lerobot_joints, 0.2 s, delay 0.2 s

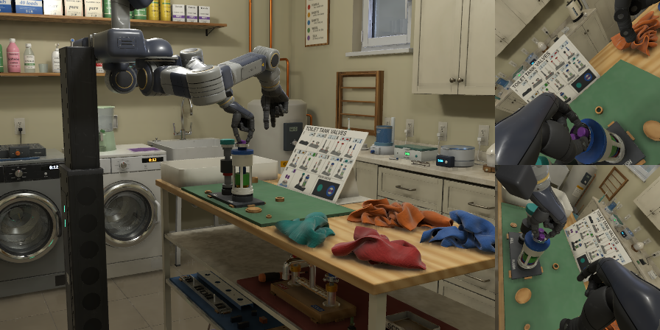R joints 80 87 -75 105 104 -71 -21, 439 -283 316, 0 0 -100, 71 70 0, 46, tips 15 5 124, 15 89 126, 6 43 74, -10 40 66, -21 39 60. L joints -1 103 -103 97 64 -79 98, 439 -91 252, 0 1 -100, -100 10 0, 8, tips 15 -31 124, 16 -64 126, 7 -43 67, -10 -42 59, -22 -40 54. Torso joints 704. Base. Camera -468 -1840 451, 46 87 -15, 88 -47 0
{"right_j1.pos": 80.5, "right_j2.pos": 87.3, "right_j3.pos": -74.6, "right_j4.pos": 104.9, "right_j5.pos": 104.1, "right_j6.pos": -70.8, "right_j7.pos": -20.7, "right_grip.pos": 48, "right_thumb_x.pos": 15.4, "right_thumb_y.pos": 4.7, "right_thumb_z.pos": 124.5, "right_index_x.pos": 15.5, "right_index_y.pos": 88.8, "right_index_z.pos": 125.7, "right_middle_x.pos": 6.5, "right_middle_y.pos": 43.2, "right_middle_z.pos": 74.1, "right_ring_x.pos": -9.9, "right_ring_y.pos": 39.8, "right_ring_z.pos": 65.8, "right_little_x.pos": -21.1, "right_little_y.pos": 39.5, "right_little_z.pos": 59.7, "left_j1.pos": -1.4, "left_j2.pos": 103.1, "left_j3.pos": -102.9, "left_j4.pos": 97.0, "left_j5.pos": 63.9, "left_j6.pos": -78.9, "left_j7.pos": 98.2, "left_grip.pos": 8, "left_thumb_x.pos": 15.3, "left_thumb_y.pos": -30.6, "left_thumb_z.pos": 124.1, "left_index_x.pos": 15.5, "left_index_y.pos": -63.9, "left_index_z.pos": 125.6, "left_middle_x.pos": 6.9, "left_middle_y.pos": -42.9, "left_middle_z.pos": 67.2, "left_ring_x.pos": -10.0, "left_ring_y.pos": -42.1, "left_ring_z.pos": 59.4, "left_little_x.pos": -21.5, "left_little_y.pos": -40.2, "left_little_z.pos": 54.0, "t1.pos": 704.0, "forward.pos": 0.0, "left.pos": 0.0, "turn_left.pos": 0.0}

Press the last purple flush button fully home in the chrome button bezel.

{"right_j1.pos": 80.4, "right_j2.pos": 87.3, "right_j3.pos": -74.6, "right_j4.pos": 104.8, "right_j5.pos": 104.1, "right_j6.pos": -70.8, "right_j7.pos": -20.7, "right_grip.pos": 48, "right_thumb_x.pos": 15.3, "right_thumb_y.pos": 4.7, "right_thumb_z.pos": 124.5, "right_index_x.pos": 15.6, "right_index_y.pos": 89.4, "right_index_z.pos": 125.6, "right_middle_x.pos": 6.5, "right_middle_y.pos": 43.2, "right_middle_z.pos": 74.2, "right_ring_x.pos": -9.9, "right_ring_y.pos": 39.9, "right_ring_z.pos": 65.6, "right_little_x.pos": -20.8, "right_little_y.pos": 39.5, "right_little_z.pos": 59.8, "left_j1.pos": -1.5, "left_j2.pos": 102.5, "left_j3.pos": -103.3, "left_j4.pos": 96.9, "left_j5.pos": 63.2, "left_j6.pos": -78.6, "left_j7.pos": 98.5, "left_grip.pos": 9, "left_thumb_x.pos": 15.4, "left_thumb_y.pos": -29.8, "left_thumb_z.pos": 124.2, "left_index_x.pos": 15.1, "left_index_y.pos": -64.2, "left_index_z.pos": 125.5, "left_middle_x.pos": 6.1, "left_middle_y.pos": -43.4, "left_middle_z.pos": 73.6, "left_ring_x.pos": -10.0, "left_ring_y.pos": -40.1, "left_ring_z.pos": 65.4, "left_little_x.pos": -21.6, "left_little_y.pos": -39.9, "left_little_z.pos": 57.4, "t1.pos": 703.9, "forward.pos": 0.0, "left.pos": 0.0, "turn_left.pos": 0.0}
